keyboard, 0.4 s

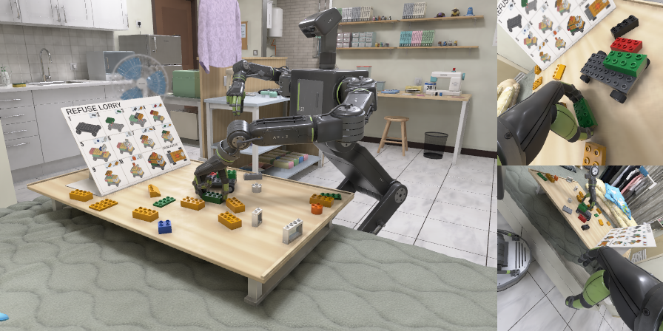R -44 247 1671, 0 100 0, -22 0 -98, 76, tips 15 1 124, 24 93 126, 7 93 125, -10 40 66, -21 39 59. L -107 398 1001, 1 100 -1, 88 -1 -48, 58, tips 16 -8 124, 24 -81 125, 7 -81 125, -10 -40 62, -21 -39 56. Base. Camera 529, 0 29 96, 100 0 0

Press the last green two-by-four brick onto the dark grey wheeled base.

R> x1 L> a1 r6 x15 middle -1 0 1 ring 0 0 -3 little -1 0 -2
